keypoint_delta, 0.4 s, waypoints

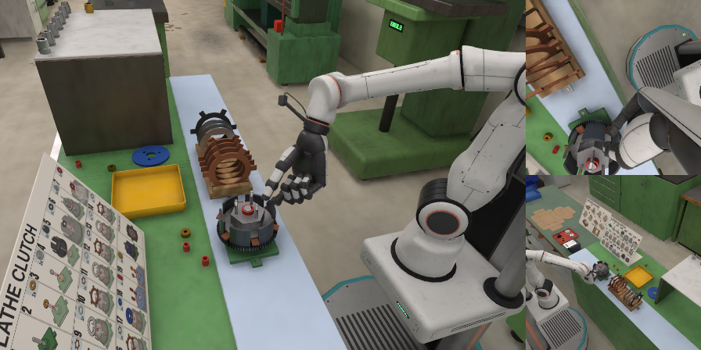R 41 573 696, -64 41 -65, 36 91 22, 2, tips 21 50 176, 22 84 177, 9 62 100, -14 58 88, -31 57 78. Base. Camera 1498, 2 59 81, 100 -4 0

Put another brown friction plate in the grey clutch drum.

R507499509499493497502502499t500500500i500500501m499500504r500500505l501498505 B500500500
